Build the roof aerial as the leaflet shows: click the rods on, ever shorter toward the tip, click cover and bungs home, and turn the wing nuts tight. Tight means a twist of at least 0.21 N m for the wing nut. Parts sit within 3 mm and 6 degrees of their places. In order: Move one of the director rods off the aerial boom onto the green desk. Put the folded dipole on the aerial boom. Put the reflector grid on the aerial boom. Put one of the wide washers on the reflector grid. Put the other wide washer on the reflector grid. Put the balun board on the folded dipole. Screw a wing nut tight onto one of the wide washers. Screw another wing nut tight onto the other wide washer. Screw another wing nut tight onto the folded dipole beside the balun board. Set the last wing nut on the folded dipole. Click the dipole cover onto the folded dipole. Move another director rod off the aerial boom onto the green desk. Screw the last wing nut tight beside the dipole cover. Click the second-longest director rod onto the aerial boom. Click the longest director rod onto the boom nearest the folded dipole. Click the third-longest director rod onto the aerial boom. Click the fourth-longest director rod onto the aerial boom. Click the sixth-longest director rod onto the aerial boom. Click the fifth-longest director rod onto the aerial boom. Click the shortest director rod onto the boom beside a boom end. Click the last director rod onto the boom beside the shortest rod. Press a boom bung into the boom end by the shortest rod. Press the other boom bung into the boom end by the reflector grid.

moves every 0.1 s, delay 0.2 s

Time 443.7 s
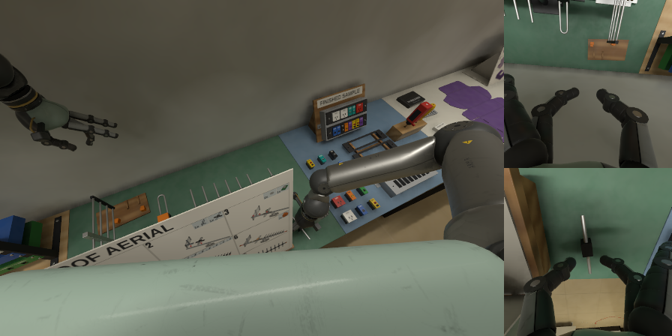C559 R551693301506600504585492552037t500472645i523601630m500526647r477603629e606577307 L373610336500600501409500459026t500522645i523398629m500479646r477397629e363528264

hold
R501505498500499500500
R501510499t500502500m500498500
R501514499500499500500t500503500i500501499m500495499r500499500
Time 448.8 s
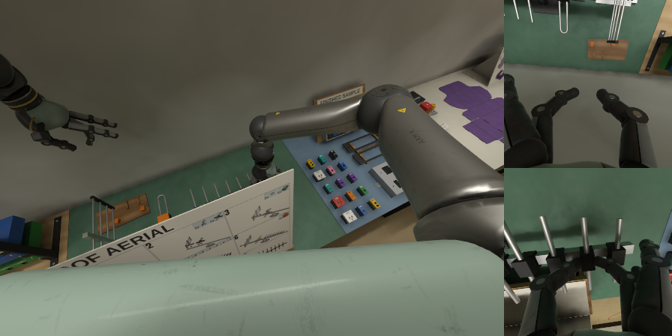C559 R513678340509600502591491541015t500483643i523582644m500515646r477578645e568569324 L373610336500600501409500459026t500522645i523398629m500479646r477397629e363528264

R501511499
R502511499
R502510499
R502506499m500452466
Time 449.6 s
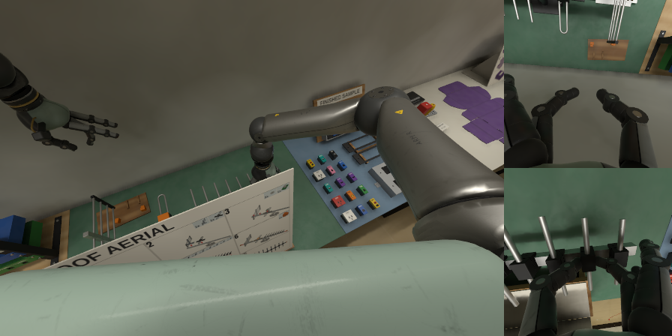C559 R513679340509600502591491541014t500484643i523582644m500516645r477578645e567570324 L373610337500600501409500459026t500522645i523398629m500479646r477397629e363528265

R501497499
hold
hold
hold
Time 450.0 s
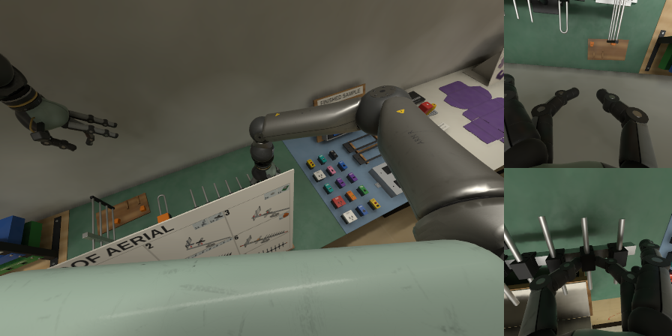C559 R513678339509600502591491541015t500483643i523582644m500515646r477578645e568569324 L373610336500600501409500459026t500522645i523398629m500479646r477397629e363528263

Rt500518492m500472486
R501498499t500501500m500499500
Rt500499500m500501500
R501499499
Rt500500499
R501499499t500500499m500500499 Lt500502500m500498500
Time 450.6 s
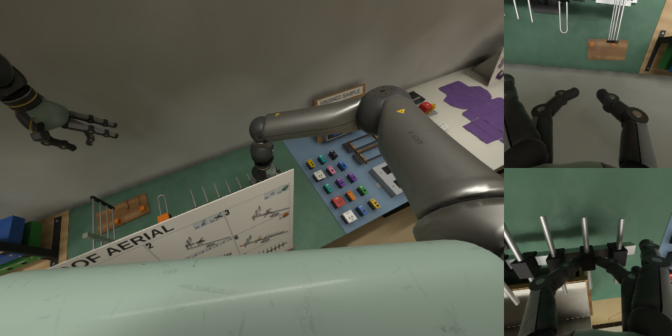C559 R513678340509600502591491541020t500481644i523582644m500518647r477578645e568569324 L373610336500600501409501459026t500522645i523398629m500479646r477397629e363528264

R501493499t500499499 L499502498500503500500t500504500m500497500
R502485500 L496505496501508501500m500497500
R509480503500503500500 L491509493502513501500
R518477506500508500500t500499500i500506497m500502500r500507497 L488512492502517501500
R525477509500516500500t500499502i500512493m500503501r500516491 L484517490502522501500
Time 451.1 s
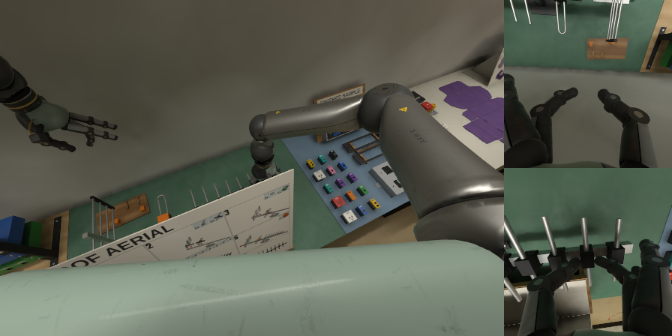C559 R513675340509600502591491541021t500480643i523582644m500518646r477578645e568568324 L372611336500600501407500464031t500525645i523398629m500476646r477397629e362528263

R528479512500524500500t500498502i500514490m500503501r500516490e522482498 L481521489503527501500
R528481512500532501500i500510492r500515490e520481498 L477525487504532501500
R526483511500537501500r500510493e520489496 L474528486505535501500
R524485509500539500500t500499500m500501500r500508494e516488496 L474530485505537500500e492522480
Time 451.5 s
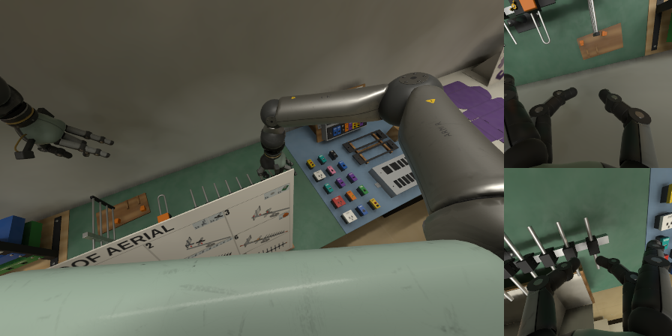C559 R522666344509600500598492520024t500478644i523591638m500520646r477590638e577561324 L365619332500600504400500496033t500526645i523398629m500476646r477397629e359533257

R522486508500539500500e514488497 L475531484504537499500e493528484
R520487508500538500500e512487497 L476532485504537499500
R520487509500538501500r500502498e513488497 L478533485504537499500
R521487509501539500500r500501499e508493497 L480537485504536498500e499513499
